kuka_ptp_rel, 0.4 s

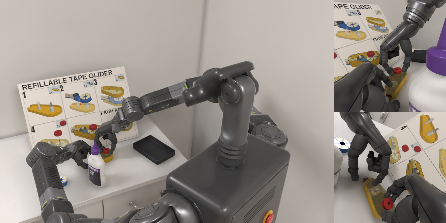R joints 99 31 -112 88 -108 43 -136, 582 -96 38, 0 0 -100, 91 41 0, 24, tips 16 27 124, 24 66 125, 6 65 125, -9 40 59, -21 40 54. L joints 56 10 -34 55 87 -70 -30, 574 -16 29, -27 -51 -81, -59 76 -28, 19, tips 15 -23 124, 15 -70 125, 6 -44 74, -10 -40 66, -21 -39 60. Torso joints 310. Camera -331 612 894, 56 -65 -51, -73 -68 5

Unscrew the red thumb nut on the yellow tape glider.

R: PTP_REL {A1 -1.24, A2 -9.44, A3 1.93, A4 -2.07, A5 -9.96, A6 27.91, A7 44.76}
R: GRIP(34.4)
R: SET_thumb({thumb_x -0.5, thumb_y -1.7, thumb_z 0.0})
R: SET_index({index_x -0.9, index_y 2.8, index_z 0.1})
R: SET_middle({middle_x 0.0, middle_y 2.8, middle_z 0.0})
R: SET_ring({ring_x 0.1, ring_y -0.1, ring_z 2.4})
R: SET_little({little_x 0.7, little_y -1.5, little_z 3.4})
L: PTP_REL {A1 -0.01, A2 -0.04, A3 0.01, A4 -0.17, A5 0.02, A6 0.02, A7 -0.14}
L: GRIP(17.7)
